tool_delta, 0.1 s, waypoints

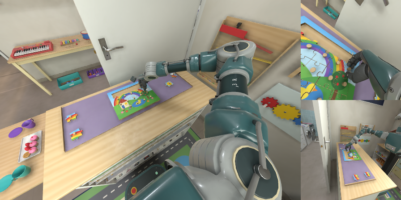R -49 505 514, 3 100 -1, -47 2 88, 17, tips 15 30 124, 24 61 125, 6 61 125, -10 41 62, -21 40 56. Base. Camera 540, 0 78 62, 100 0 0

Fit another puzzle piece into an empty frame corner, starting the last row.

R500500500501500500505t500499500i500504500m500504500r500500502l500499502 B500501500
